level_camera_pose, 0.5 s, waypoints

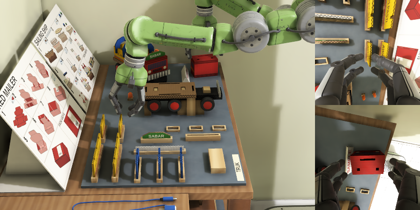R 156 735 1860, 0 100 0, 98 0 19, 106, tips 18 -61 146, 18 61 146, -18 61 146, -18 -60 146. L -118 734 1410, -22 98 0, -97 -22 1, 17, tips 18 16 146, 18 -16 146, -18 -17 146, -18 17 146. Base. Camera 833, -1 46 89, 100 3 0
R539684715500600500598500519106t500500500i500500500m500500500r500500500 L470683603478598500403478501017t500500500i500500500m500500500r500500500 B500500500

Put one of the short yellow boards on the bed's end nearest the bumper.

L466697601476597500403476501017t500499500i500499500m500501500r500499500 B500501500
